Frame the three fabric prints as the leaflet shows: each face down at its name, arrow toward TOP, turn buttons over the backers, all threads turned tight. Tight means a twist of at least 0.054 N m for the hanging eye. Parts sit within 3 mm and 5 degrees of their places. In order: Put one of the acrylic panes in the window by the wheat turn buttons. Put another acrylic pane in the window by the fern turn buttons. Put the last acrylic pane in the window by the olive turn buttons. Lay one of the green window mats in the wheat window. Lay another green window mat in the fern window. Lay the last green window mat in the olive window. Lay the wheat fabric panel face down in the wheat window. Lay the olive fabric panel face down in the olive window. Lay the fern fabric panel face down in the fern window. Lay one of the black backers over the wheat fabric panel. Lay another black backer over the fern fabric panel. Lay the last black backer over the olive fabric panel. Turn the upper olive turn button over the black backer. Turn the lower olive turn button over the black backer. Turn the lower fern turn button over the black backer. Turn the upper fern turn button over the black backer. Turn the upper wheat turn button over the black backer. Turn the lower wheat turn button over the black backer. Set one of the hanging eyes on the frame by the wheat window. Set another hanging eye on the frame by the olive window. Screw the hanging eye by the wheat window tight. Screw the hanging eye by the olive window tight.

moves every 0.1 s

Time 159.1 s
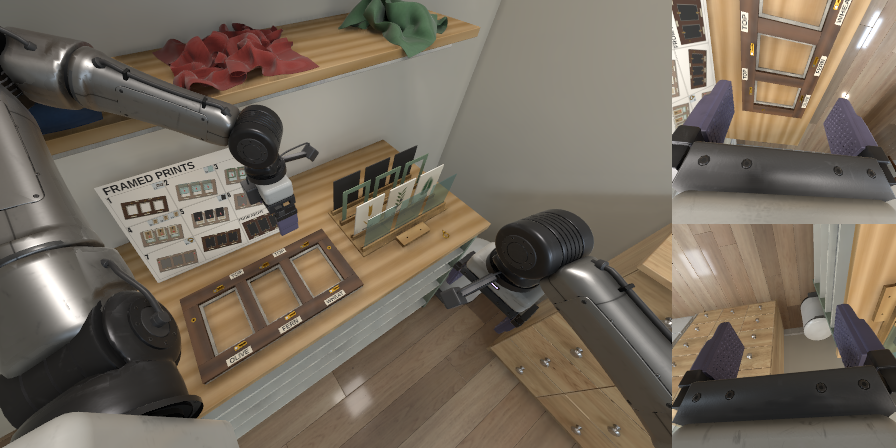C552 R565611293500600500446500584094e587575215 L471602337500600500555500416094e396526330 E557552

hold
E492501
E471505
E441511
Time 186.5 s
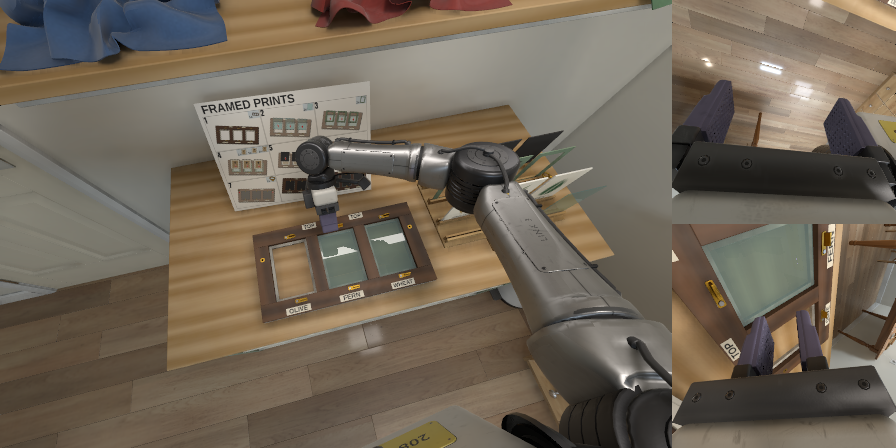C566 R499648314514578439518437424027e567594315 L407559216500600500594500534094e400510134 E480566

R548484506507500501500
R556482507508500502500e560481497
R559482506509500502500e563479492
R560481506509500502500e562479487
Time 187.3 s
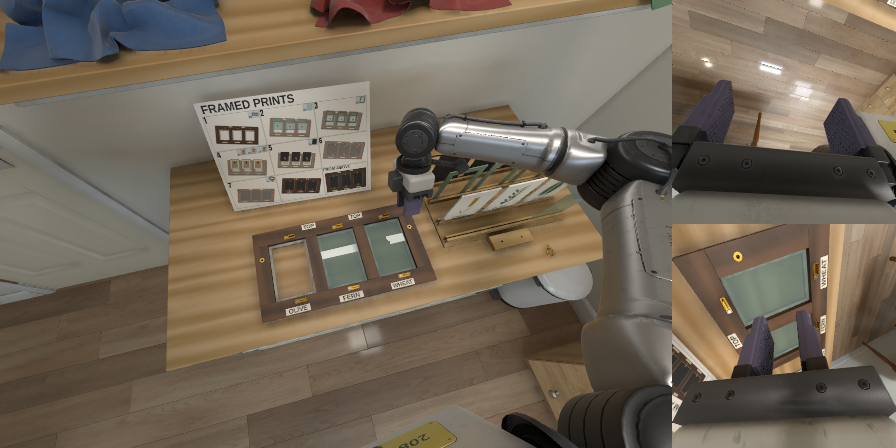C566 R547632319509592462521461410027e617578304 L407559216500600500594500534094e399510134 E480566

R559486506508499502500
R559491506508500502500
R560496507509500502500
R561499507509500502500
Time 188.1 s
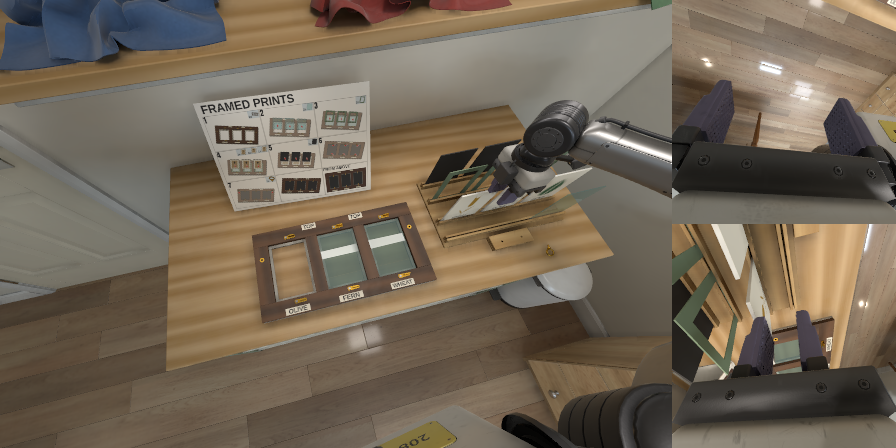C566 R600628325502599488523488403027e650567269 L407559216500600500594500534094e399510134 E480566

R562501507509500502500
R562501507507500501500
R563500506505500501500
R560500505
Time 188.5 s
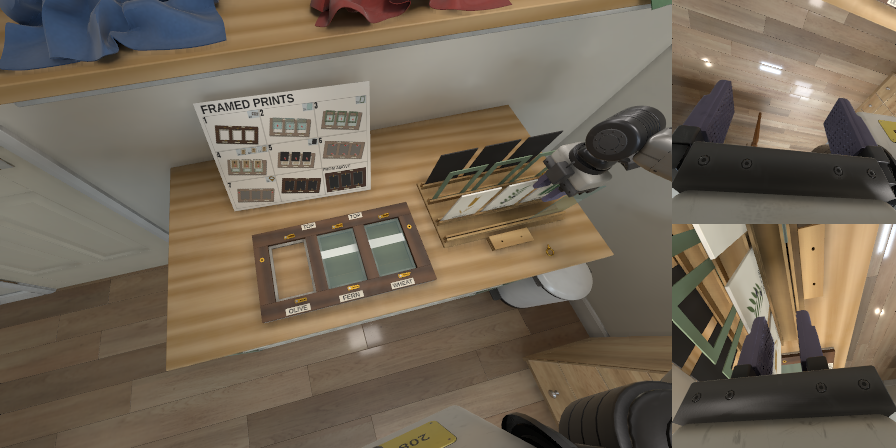C566 R627628328500600499524499403027e656562254 L407559216500600500594500534094e399510134 E480566

R555500504e504499487
R541500504501500499500e503501493
R527500502e502502496
R512500502e500500499
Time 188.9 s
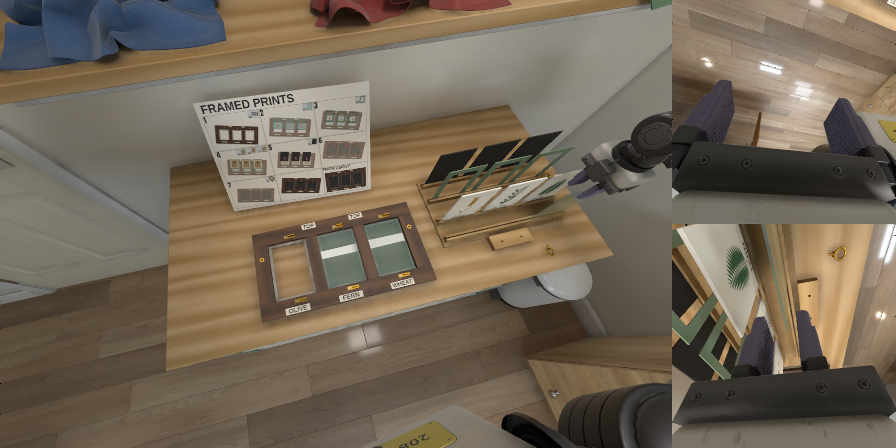C566 R646628329500600500524500403027e657562251 L407559216500600500594500534094e399510134 E480566

hold
hold
R499500500
R499501500
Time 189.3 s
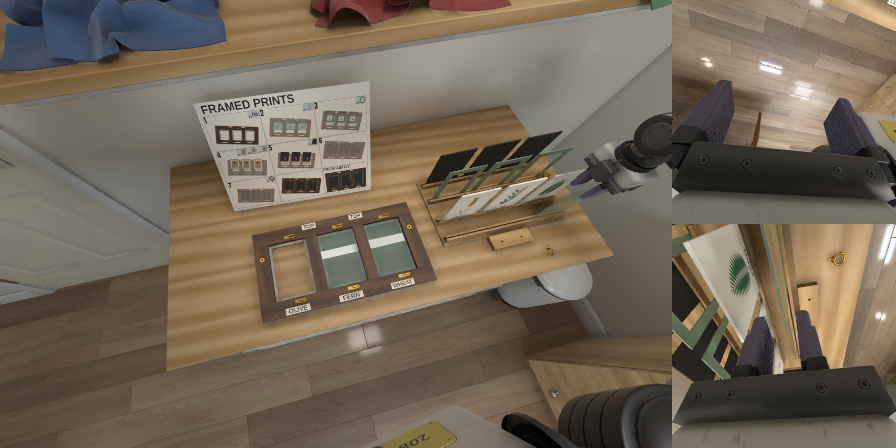C566 R647628329500600500524500403027e657562251 L407560216500600500594500534094e399510134 E480566

R500508500
R500515500
R499518500
R499517500500501501474
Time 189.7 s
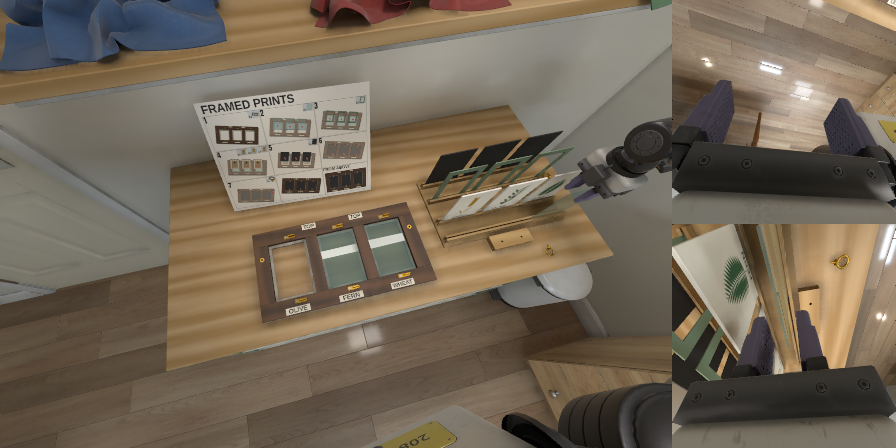C566 R647634329500600500524500403027e657562252 L407560216500600500594500534094e399510134 E480566

R500510500
R501503500500500500500
R500500500
hold
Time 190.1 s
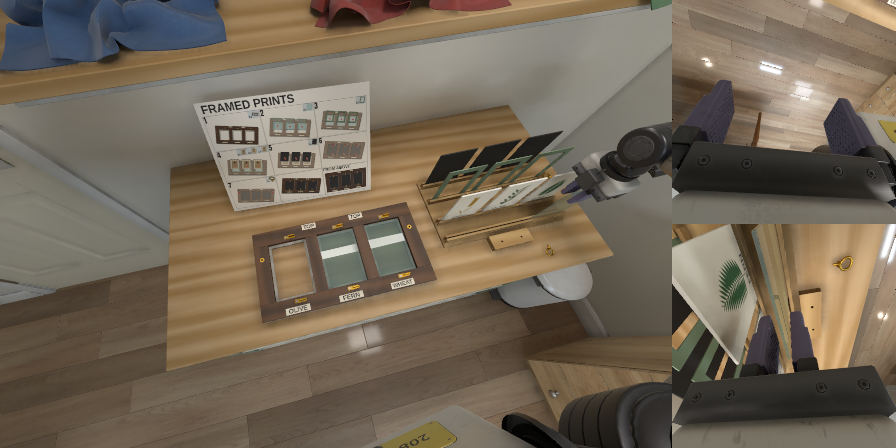C566 R647636329500600500523500403012e657563253 L407560216500600500594500534094e399510134 E480566

hold
hold
hold
R500499500
R500494500
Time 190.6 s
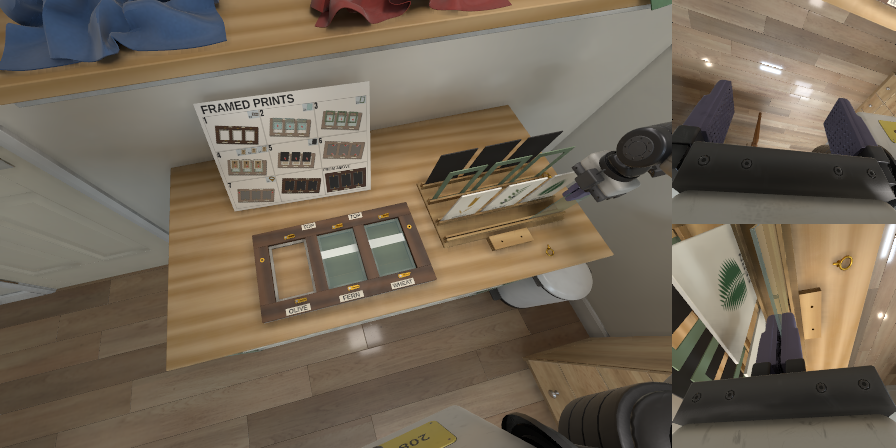C566 R647636329500600500523500403002e657563253 L407560216500600500594500534094e399510134 E480566

R500488500
R496481499
R488476497
R472481493
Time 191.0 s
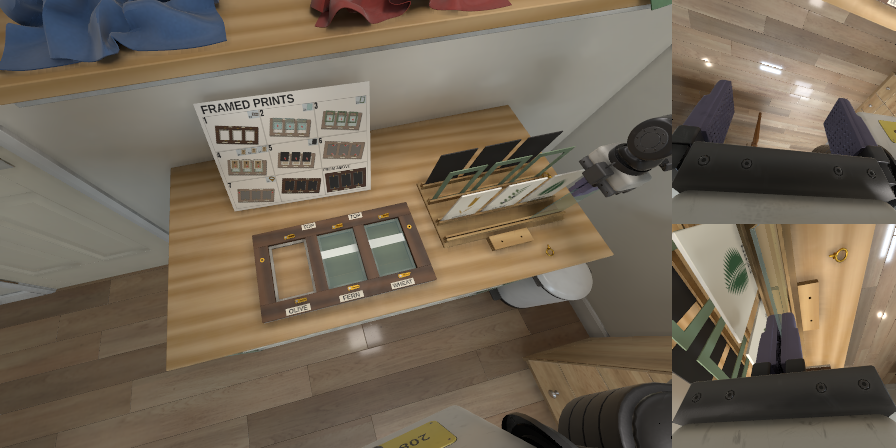C566 R644629329500600500523500403002e657561251 L407560216500600500594500534094e399510134 E480566

R456489490
R443495487
R437499485
R436500485
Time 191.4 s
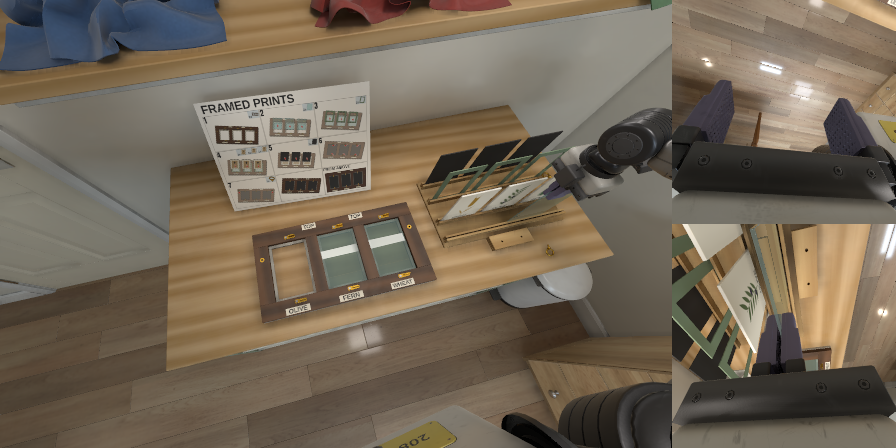C566 R622625323500600500523500403002e657561252 L407560216500600500594500534094e399510134 E480566

R435500485
R436501485498500500500
R436502486497500500500
R435503487495500499500
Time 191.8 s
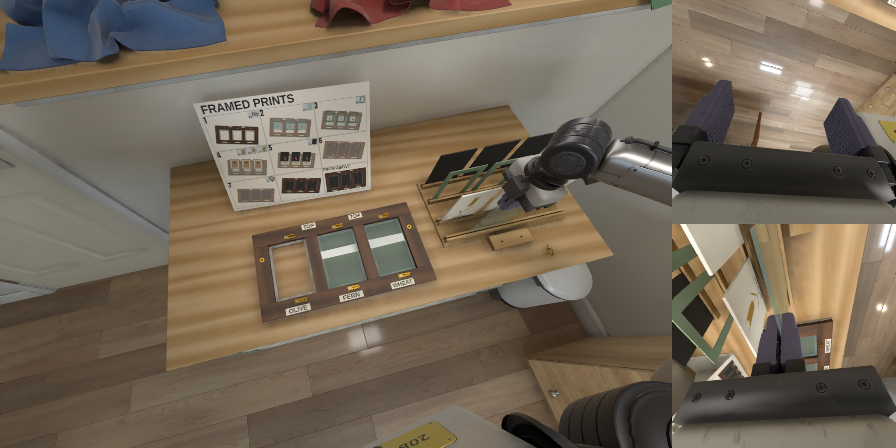C566 R594626317501600498523498403002e653565263 L407560216500600500594500534094e399510134 E480566

R435503488493500498500e473514551
R436504489491500497500
R436503489491500497500
R436504488490500497500
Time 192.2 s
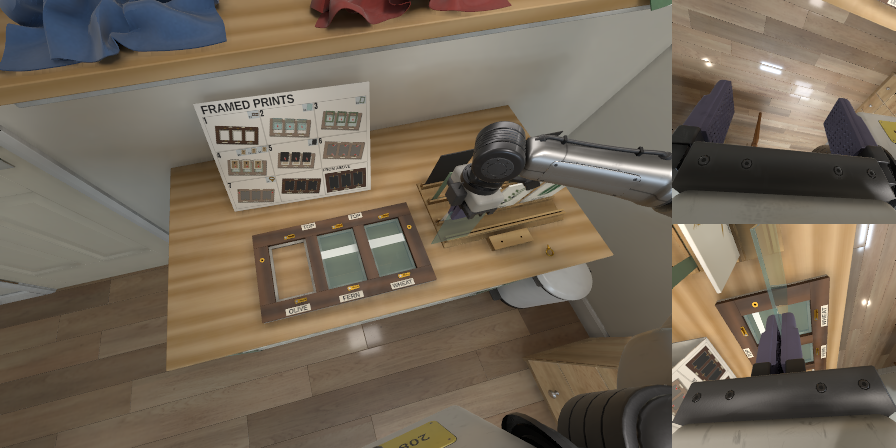C566 R566627312505599486522486404002e638572286 L407560216500600500594500534094e399510134 E480566

R436504488490501498500
R436504489490501498500
R436503489491500497500e439512540
R436503489491500497500e436509535
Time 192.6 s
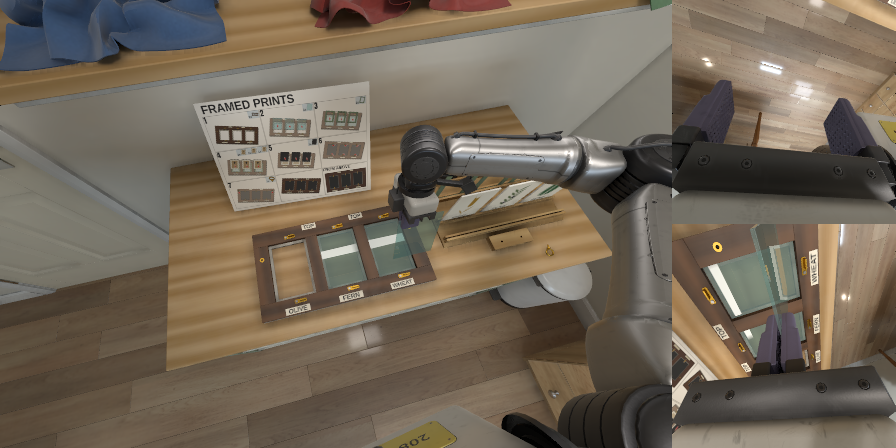C566 R538629307509596472521471407002e614578305 L407560216500600500594500534094e399510134 E480566

R436503489491500497500
R436504488491500498500
R436504488491501498500
R436503489490501497500
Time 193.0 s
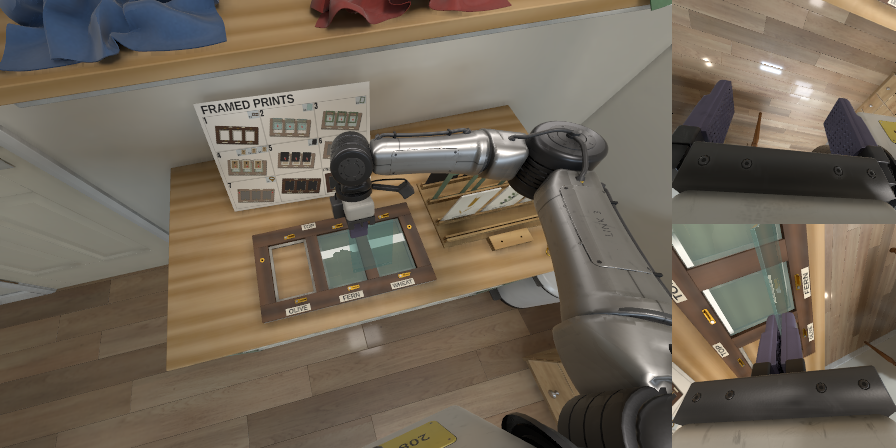C566 R511631302513590459519457412002e586584315 L407560216500600500594500534094e399510134 E480566

R436503489490500497500
R436503489491500498500e432509500
R437503489491500497500e433506495
R439504489492501497500e434506490
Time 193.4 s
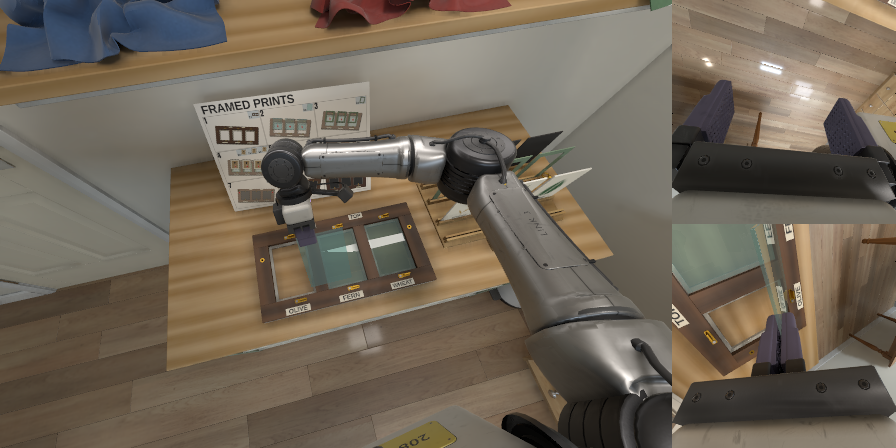C566 R483632297518582446516444419002e556588316 L407560216500600500594500534094e399510134 E480566

R443506490492501498500e440508485
R458510493494500499500e454508485
R474513496497500499500e471507488
R489513499e486506493
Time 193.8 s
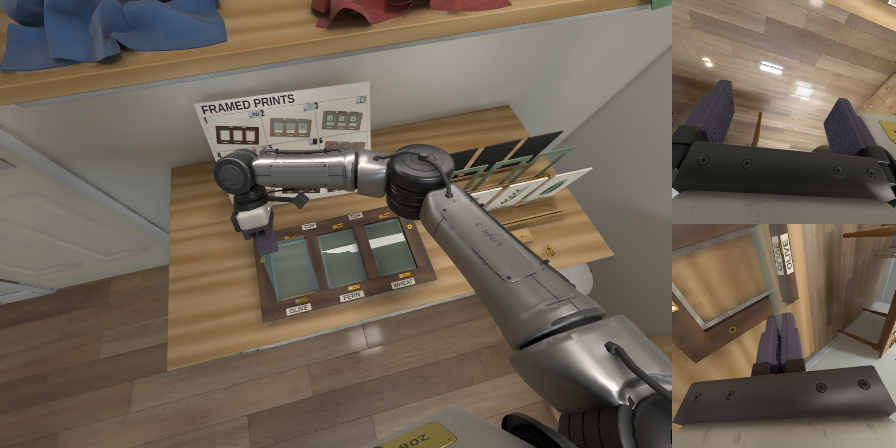C566 R464636294520577439514436424002e535591310 L407560216500600500594500534094e399510134 E480566

R497510500e496505497
R501505501e500501500
R501502501499500500500
hold
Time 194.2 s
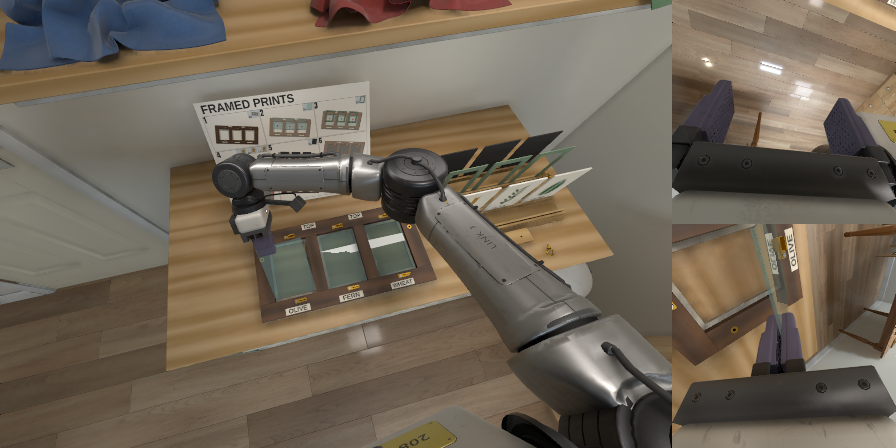C566 R463638294520577439514436424002e534592309 L407559216500600500594500534094e399510134 E480566

hold
R500506499
R500512500
R498509499
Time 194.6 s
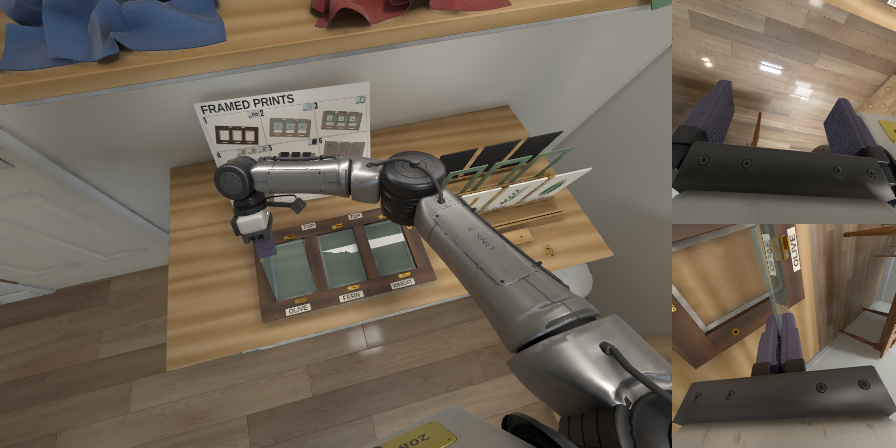C566 R463641294520576438514436425002e534594308 L407559216500600500594500534094e399510134 E480566

R497503500500500501500
R501500501500500503500
R505501501499500505500
R505505500499500505500
